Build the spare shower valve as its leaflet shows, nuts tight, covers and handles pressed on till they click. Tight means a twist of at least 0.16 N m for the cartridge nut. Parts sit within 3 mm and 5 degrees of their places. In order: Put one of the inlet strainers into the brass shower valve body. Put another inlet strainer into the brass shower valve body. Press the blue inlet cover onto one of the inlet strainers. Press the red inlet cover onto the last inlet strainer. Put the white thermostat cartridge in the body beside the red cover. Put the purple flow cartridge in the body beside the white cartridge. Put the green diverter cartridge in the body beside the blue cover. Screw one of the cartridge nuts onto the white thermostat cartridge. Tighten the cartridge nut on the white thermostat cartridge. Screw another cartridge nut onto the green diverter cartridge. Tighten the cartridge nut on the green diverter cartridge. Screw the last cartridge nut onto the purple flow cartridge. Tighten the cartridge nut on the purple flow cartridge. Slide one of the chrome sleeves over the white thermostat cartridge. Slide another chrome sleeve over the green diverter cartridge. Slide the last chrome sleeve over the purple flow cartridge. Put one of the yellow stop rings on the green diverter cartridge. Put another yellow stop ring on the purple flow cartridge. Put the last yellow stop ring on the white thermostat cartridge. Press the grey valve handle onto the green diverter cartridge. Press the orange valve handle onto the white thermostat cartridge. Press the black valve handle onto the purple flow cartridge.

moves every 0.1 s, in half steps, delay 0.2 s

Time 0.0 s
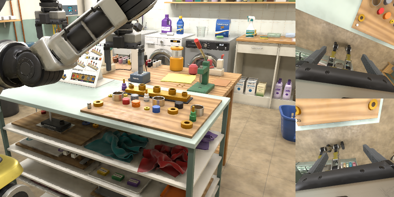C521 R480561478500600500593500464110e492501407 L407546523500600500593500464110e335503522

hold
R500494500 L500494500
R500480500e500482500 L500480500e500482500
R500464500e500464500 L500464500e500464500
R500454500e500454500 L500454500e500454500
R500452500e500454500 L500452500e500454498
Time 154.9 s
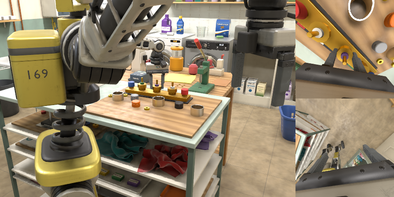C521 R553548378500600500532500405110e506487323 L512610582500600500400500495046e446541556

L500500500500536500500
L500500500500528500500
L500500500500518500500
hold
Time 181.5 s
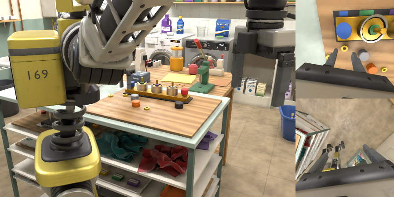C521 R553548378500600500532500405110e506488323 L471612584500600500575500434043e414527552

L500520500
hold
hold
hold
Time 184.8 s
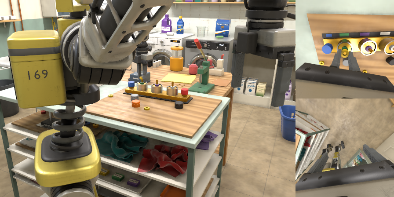C521 R552548378500600500532500405110e506488323 L493600591500600500575500434022e431535556

L500516500
L500510500
hold
hold
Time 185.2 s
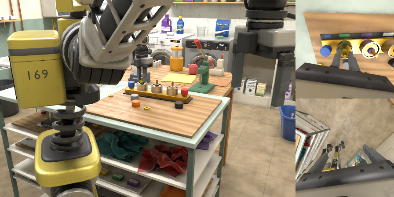C521 R553548378500600500532500405110e506488323 L493603591500600500575500434022e431536556

hold
L500500500500502500521
hold
hold
hold
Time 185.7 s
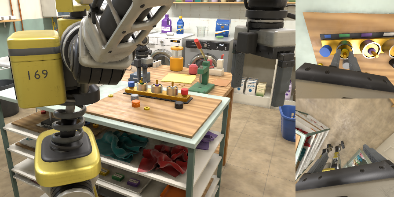C521 R553548378500600500532500405110e506488323 L493604591500600500575500434040e432536556

L500490500
L500470500
L502456486
L504450462
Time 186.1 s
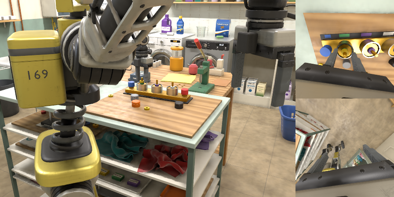C521 R553548378500600500532500405110e506488323 L493602591500600500575500433043e431536556

L508464436
L510490414
L511514404
L511526402
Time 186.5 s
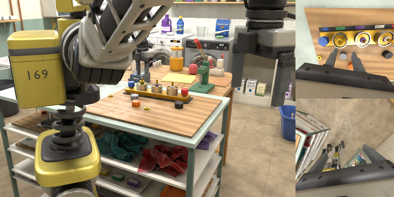C521 R552548378500600500532500405110e506488323 L494594581500600500575500433043e428533555

L511532402
L511538404
L511542408
L512544412
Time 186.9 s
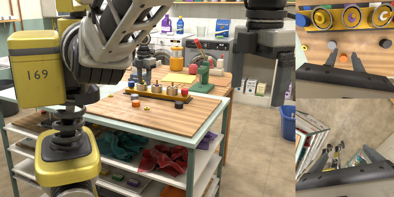C521 R552548378500600500532500405110e506488323 L496599560500600500575500433043e425532555

L510544422e524514504
L508542436500500500500e526510504
L506536456e522510502
L504532474e514516500
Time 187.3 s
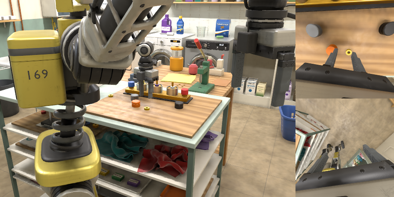C521 R553548378500600500532500405110e506487323 L498609543500600500575500433043e429536556

L500524486e508510500
hold
hold
hold
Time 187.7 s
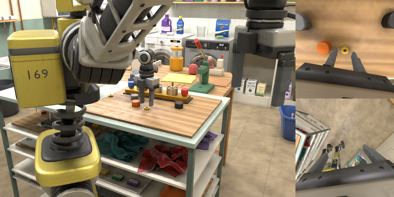C521 R553548378500600500532500405110e506487323 L499615537500600500575500433043e433538556

L500512500
L500524500
L500526500
L500522500
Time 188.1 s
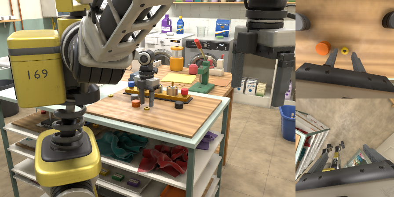C521 R552548378500600500532500405110e506487323 L499616537500600500575500433043e433538556

L500512500
hold
hold
L500500500500500500460
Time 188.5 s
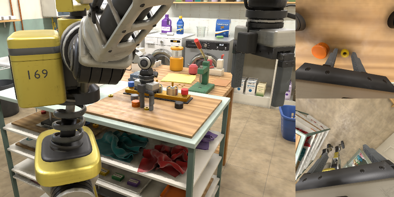C521 R553548378500600500532500405110e506487323 L499620537500600500575500433043e434540556

L500500500500500500460
L500500500500500500465
hold
L502490504
L504474510
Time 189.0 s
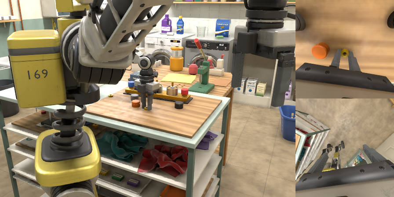C521 R553548378500600500532500405110e506487323 L499620537500600500575500433024e434540556

L508456526
L512442548
L518438566
L520438576
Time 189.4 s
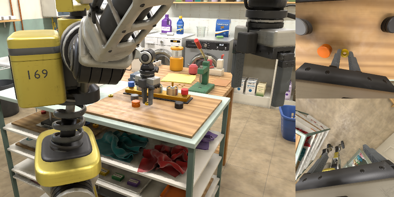C521 R553548378500600500532500405110e506487323 L500613541500600500575500433024e433538556

L522442582
L524446586
L526452586
L526460586
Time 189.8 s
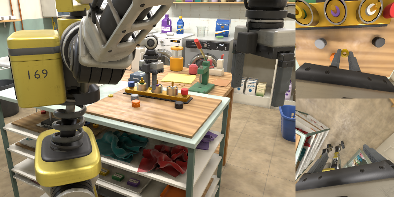C521 R552548378500600500532500405110e506487323 L505600558500600500575500433024e433536556

L522470582
L520484572
L516500554
L510516532
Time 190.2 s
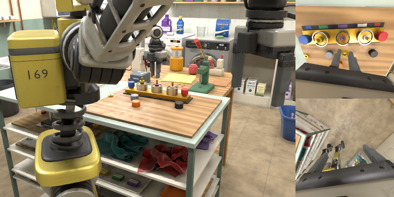C521 R553548378500600500532500405110e506487323 L510593576500600499575500433024e440536556

L504518516
L500510506
hold
hold
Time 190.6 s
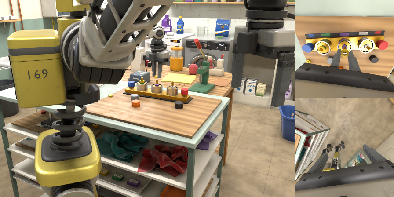C521 R553548378500600500532500405110e506487323 L512595582500600500575500433024e445538556

L500506500
L500512500
L500516500
L500516500
L500518498
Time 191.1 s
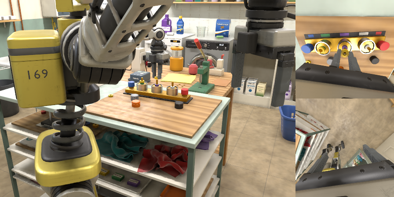C521 R553548378500600500532500405110e506487323 L512597582500600500575500433024e445538556

L500522500
L500524500
L500522500
L502516500
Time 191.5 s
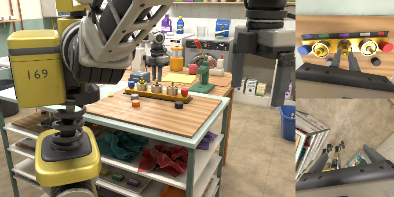C521 R553548378500600500532500405110e506487323 L512601582500600500575500433024e445539556

L502510500
hold
hold
hold
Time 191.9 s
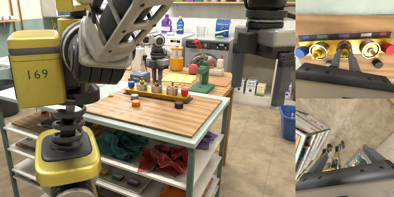C521 R552548378500600500532500405110e506487323 L512604582500600500575500433024e446540556

L498502500500500500519
hold
hold
hold
L500488500
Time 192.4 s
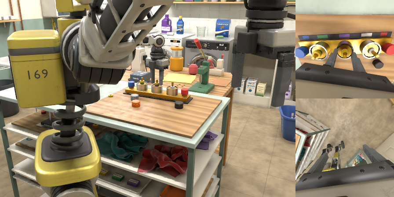C521 R552548378500600500532500405110e506487323 L512604582500600500575500433043e445540556

L500470500
L490450500
L472438500
L446444500
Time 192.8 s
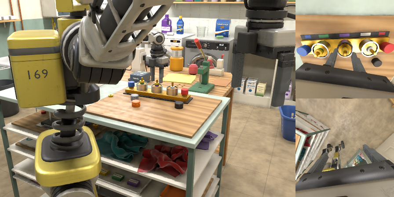C521 R553548378500600500532500405110e506487323 L512600582500600500575500433043e445540556

L420468500
L404492499
L400508501
L400518501
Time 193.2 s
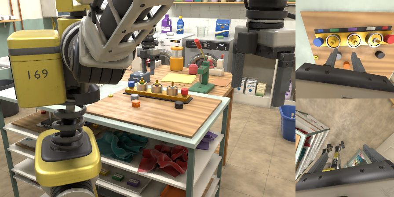C521 R553548378500600500532500405110e506487323 L499591582500600501575500433043e434534556

L402526499e422466476
L404532499e432472474
L406538501e440474472
L412544500e448474472
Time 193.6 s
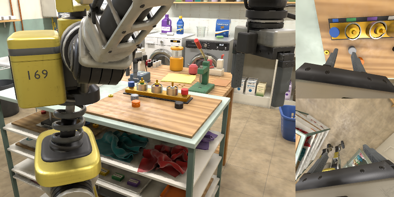C521 R552548378500600500532500405110e506488323 L477595582500600500575500433043e415527552

L418552500
L430554500
L446554500
L466548500
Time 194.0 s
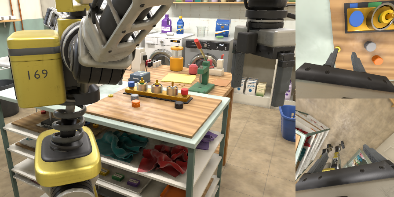C521 R552548378500600500532500405110e506487323 L459605582500600500575500433043e404522547

L484538500
L494524500
hold
hold
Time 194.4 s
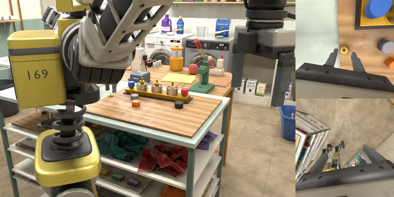C521 R553548378500600500532500405110e506488323 L453614582500600500574500433043e403521546

L500500500
hold
L500508500
L500518500
L500524500
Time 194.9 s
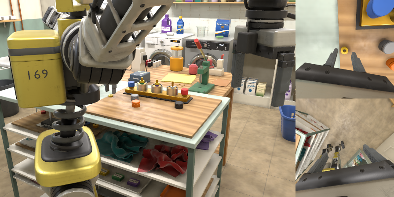C521 R553548378500600500532500405110e506488323 L452615582500600500575500433043e403521546

L500524500
L500518500
hold
hold
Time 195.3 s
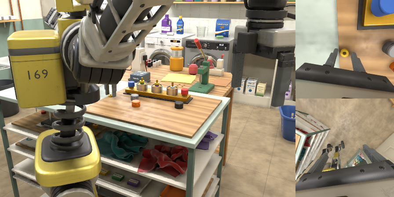C521 R553548378500600500532500405110e506488323 L452620582500600500575500433043e405522547

hold
L500500500500500500460
L500500500500500500460
L500500500500500500475
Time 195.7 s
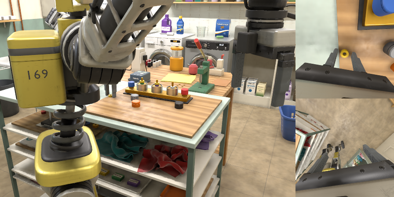C521 R553548378500600500532500405110e506487323 L452620582500600500575500433040e406522548

hold
L504490500
L510474498
L528458496
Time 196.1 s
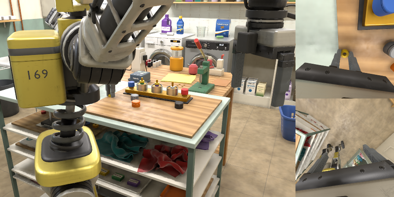C521 R553548378500600500532500405110e506487323 L452620582500600500575500433024e406522548

L554446496
L574444492
L584448492
L590454489
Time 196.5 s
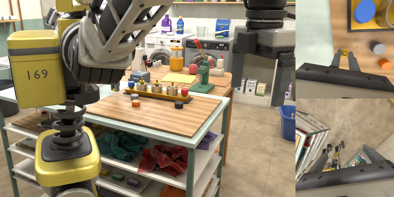C521 R552548378500600500532500405110e506487323 L461611581500600500575500433024e405522547

L594458489
L594460489
L594462489
L596466489
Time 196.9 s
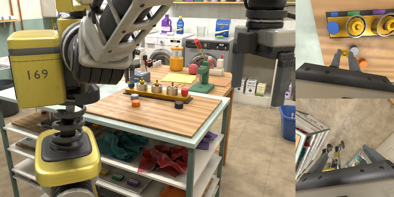C521 R552548378500600500532500405110e506487323 L480601579500600500575500433024e414527552

L598470489
L598472489
L600476487e592514507
L598482487
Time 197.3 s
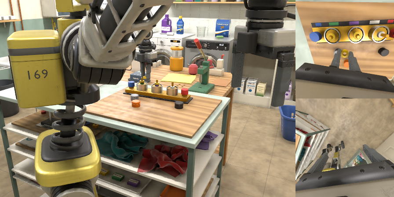C521 R553548378500600500532500405110e506487323 L500594576500600500575500433024e429533556

L598488489
L588500490
L574510492
L552520496
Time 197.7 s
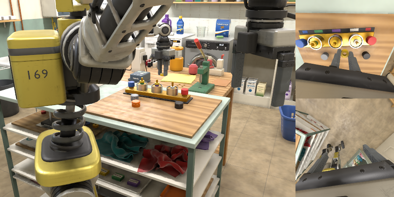C521 R553548378500600500532500405110e506487323 L521590574500600500575500433024e449536556

L530528498
L512524500
L502512500
hold
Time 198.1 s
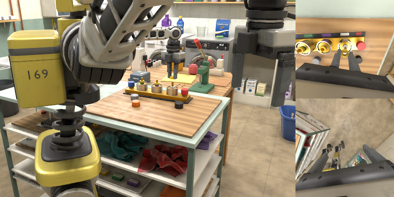C521 R553548378500600500532500405110e506487323 L531595573500600500575500433024e461539553

hold
hold
L500504498
L500508498
L500514498
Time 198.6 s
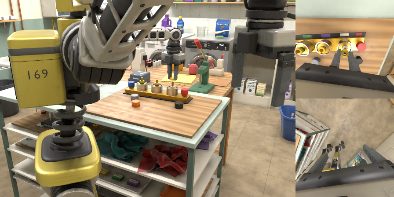C521 R553548378500600500532500405110e506487323 L531595573500600500575500433024e462539553

L500516500
L500520500
L500522500
L500524500
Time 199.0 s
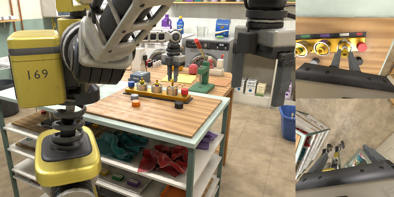C521 R553548378500600500532500405110e506487323 L531598572500600500575500433024e462540553

L500522500
L500516500
L500508502
hold
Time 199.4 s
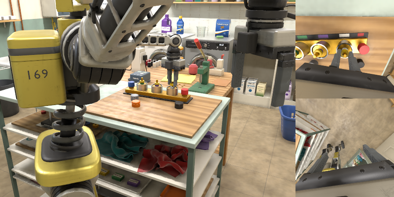C521 R553548378500600500532500405110e506487323 L531603572500600500575500433024e462542552

L500502500
hold
hold
L500500500500500500534
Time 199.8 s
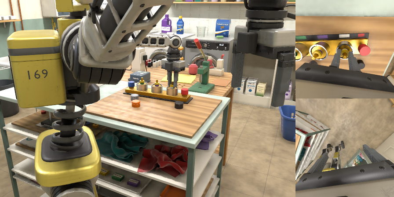C521 R553548378500600500532500405110e506487323 L531604572500600500575500433024e462543552

hold
hold
hold
L498496500
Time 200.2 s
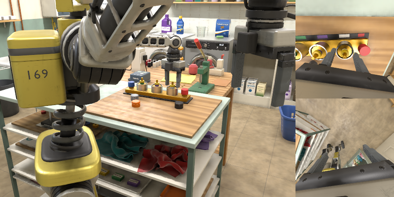C521 R553548378500600500532500405110e506487323 L531604572500600500575500433058e462543552

L498478500
L494458500
L466450498
L432454494
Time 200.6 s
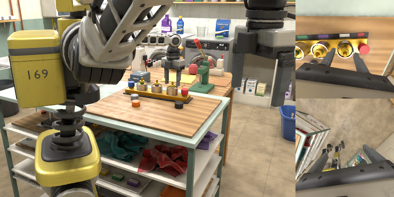C521 R553548378500600500532500405110e506487323 L531601572500600500575500433058e462542552

L406470493
L394488493
L390504493
L390516493
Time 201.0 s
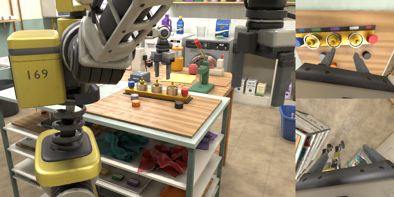C521 R552548378500600500532500405110e506487323 L516593571500600501575500433058e448538556

L396532491
L406544493
L430554494
L452560496
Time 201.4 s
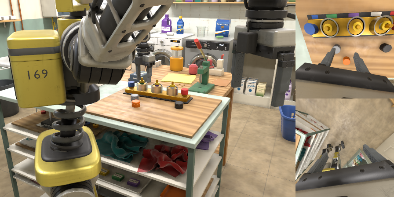C521 R552548378500600500532500405110e506487323 L493598570500600501575500433058e425532555

L474552498
L490538500
L498520500
L500508500
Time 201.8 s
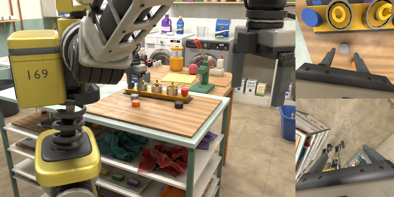C521 R553548378500600500532500405110e506487323 L484609569500600500575500433058e418529553

hold
hold
L500518502
L500536502
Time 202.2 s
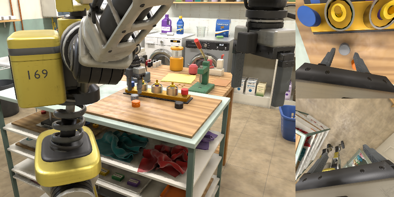C521 R552548378500600500532500405110e506487323 L484611569500600500575500433058e419529553

L500540500
L500532500
L498518500
hold
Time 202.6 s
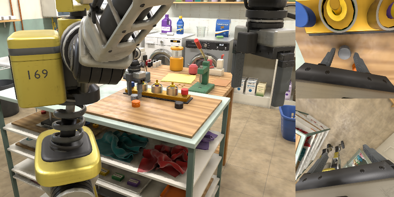C521 R553548378500600500532500405110e506487323 L484617570500600500575500433058e420531554

L500500500
hold
L500500500500500500460
L500500500500500500460
L500500500500500500460
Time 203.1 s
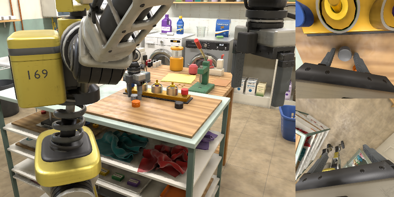C521 R553548378500600500532500405110e506487323 L484619570500600500575500433058e421531554

L500500500500500500490
L500496500500500500490
L500480500500500500490
L502458504
L506432512
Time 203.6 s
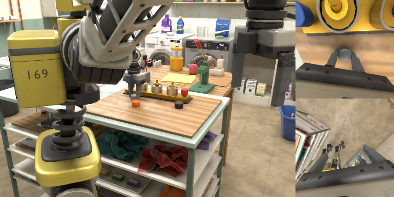C521 R553548378500600500532500405110e506487323 L484618570500600500575500433039e421531554

L510412520
L514406534
L518410548
L526424560
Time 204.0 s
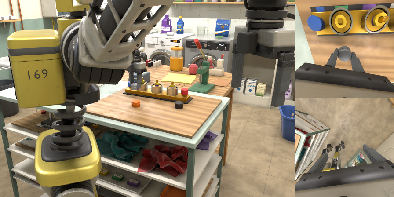C521 R552548378500600500532500405110e506487323 L485603573500600500575500433039e418529553

L530442566
L526478562
L522512552
L512530532e526508506
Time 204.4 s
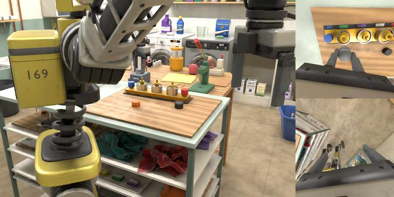C521 R553548378500600500532500405110e506487323 L491588586500600499575499433039e424531555

L504532514e512500504
L502518504
hold
L500500498
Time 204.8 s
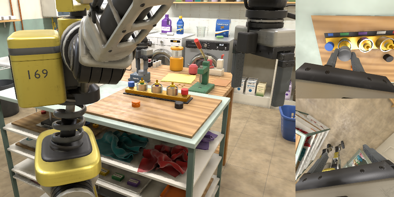C521 R552548378500600500532500405110e506487323 L493593591500600500575500433039e430533556

hold
L500502500
L500506500
L500510498
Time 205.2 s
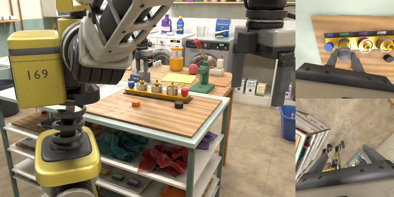C521 R553548378500600500532500405110e506488323 L493594591500600500575500433039e430533556

L498512498
L498516500
L500520500
L500522500
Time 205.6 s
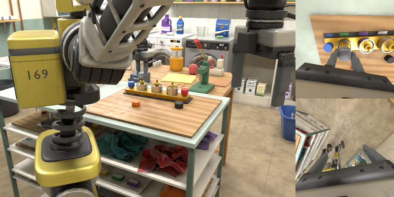C521 R553548378500600500532500405110e506488323 L493596591500600500575500433039e430533556

L500518500
L500512500
L500508500
L500510500
